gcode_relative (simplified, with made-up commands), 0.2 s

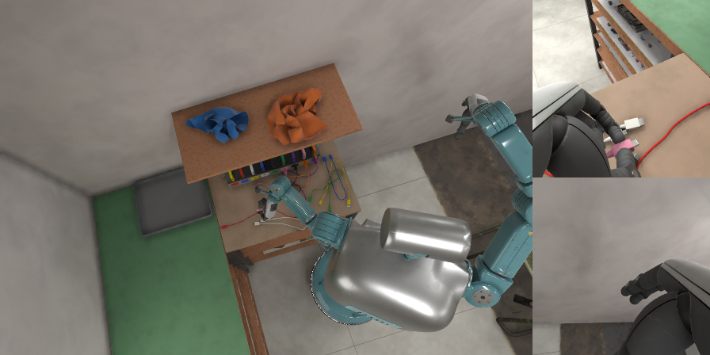R 472 -23 654, 0 0 -100, 100 0 0, 96, tips 15 -12 123, 21 106 124, 4 106 125. L 94 560 74, 0 61 -79, 78 49 38, 1, tips 18 -35 106, 18 -58 108, 7 -45 63. Base. Camera -202 248 1653, 27 21 -94, 39 -92 -9

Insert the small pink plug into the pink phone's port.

T2 G91 G1 X1.2 Y0.7 Z-0.1 A0.0 B0.0 C0.0 S0.0
